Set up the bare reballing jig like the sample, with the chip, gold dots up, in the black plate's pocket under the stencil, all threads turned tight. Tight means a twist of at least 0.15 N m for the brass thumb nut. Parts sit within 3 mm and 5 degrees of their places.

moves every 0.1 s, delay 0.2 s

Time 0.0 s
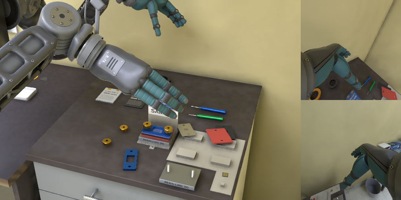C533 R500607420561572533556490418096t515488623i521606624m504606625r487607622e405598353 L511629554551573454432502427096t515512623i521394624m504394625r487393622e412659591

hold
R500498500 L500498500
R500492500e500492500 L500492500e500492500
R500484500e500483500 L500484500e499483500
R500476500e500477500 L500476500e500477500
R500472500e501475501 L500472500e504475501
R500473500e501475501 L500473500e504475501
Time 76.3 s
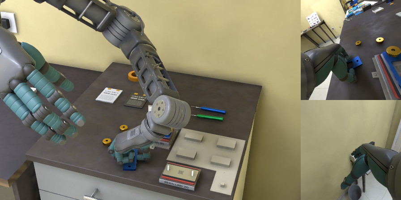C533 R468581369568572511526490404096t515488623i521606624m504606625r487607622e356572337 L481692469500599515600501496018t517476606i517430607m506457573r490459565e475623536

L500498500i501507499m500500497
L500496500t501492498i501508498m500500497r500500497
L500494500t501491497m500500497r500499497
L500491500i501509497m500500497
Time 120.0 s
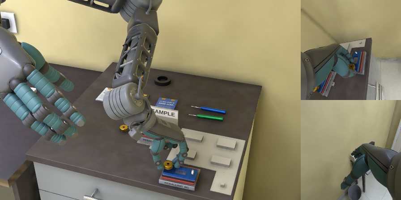C533 R468581369568572511526490404096t515488623i521606624m504606625r487607622e356572337 L506680452500600499409499460026t515474625i523433625m506432626r490460566e488604529

L500501501501483500500
hold
hold
hold
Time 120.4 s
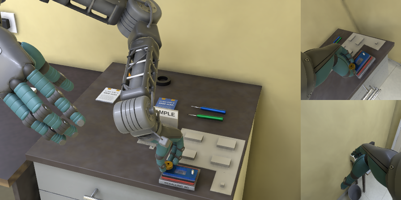C533 R468581369568572511526490404096t515488623i521606624m504606625r487607622e356572337 L506680452500600500438500422026t515474625i523433625m506432626r490460566e487609520

hold
Lt500494500i500504500m500506500
hold
L501499500500501501500i500504500m500506500
Lt500500499i500504500m500501499
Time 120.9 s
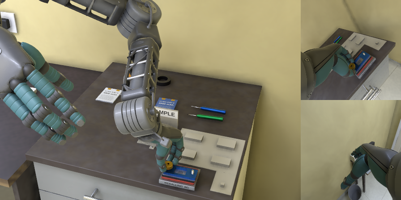C533 R468581369568572511526490404096t515488623i521606624m504606625r487607622e356572337 L506680452500600500438500421022t515471625i523435625m506435626r490460566e487610519

L500500500500502500500t500495499i500501500m500503499
L500500499500504500500t501489497i500502499m500505498r500500498
L500500499500513500500t501484496i499504498m500507497r500500497
L500500500500524500500t501489497i499504499m500506498
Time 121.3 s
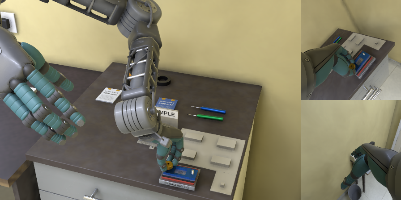C533 R468581369568572511526490404096t515488623i521606624m504606625r487607622e356572337 L506680452499600500436500423019t515471625i524437626m506437626r490460566e488609520

L500500500500539500500m500507497r500500497e504483525
L501500500499551500500t500490497r500500497
L501500500499557500500t500489497i500505499
L500500500499558500500t500487497r500500497e495474544
